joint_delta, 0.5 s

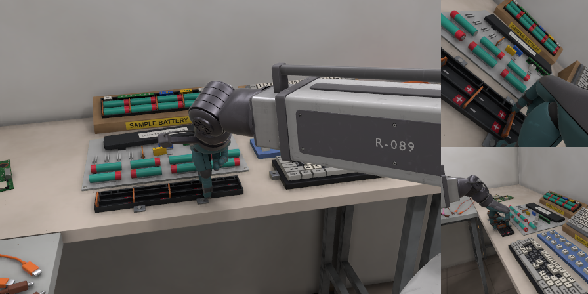R joints -23 82 30 -28 -57 51, 624 172 11, -1 -1 -100, 95 -31 0, 27, tips 15 14 122, 16 76 123, 7 35 83, -8 30 74, -18 31 66. Torso joints 592. Base. Camera -117 513 494, 80 -41 -44, -47 -88 -4

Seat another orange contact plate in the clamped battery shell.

R499521498513472489508t500499500i499512499m499501504r499501503l500501504 B500500500
